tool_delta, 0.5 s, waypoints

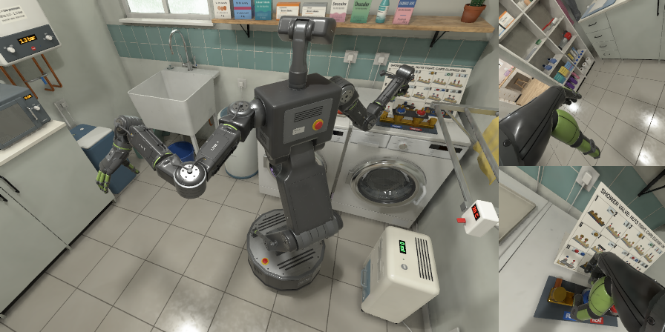R 783 707 1261, -1 100 -1, 57 2 82, 30, tips 15 16 107, 16 78 107, 6 43 74, -10 40 66, -21 39 60. L -511 616 613, 1 100 0, 80 -1 60, 96, tips 15 12 123, 21 -106 124, 4 -106 125, -13 -107 122, -28 -104 102. Base. Camera 1700, -4 68 73, 100 5 0

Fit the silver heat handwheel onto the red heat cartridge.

R693469521499501499500t500500500i500500500m500500500r500500500l500500500 L500500500 B500500500
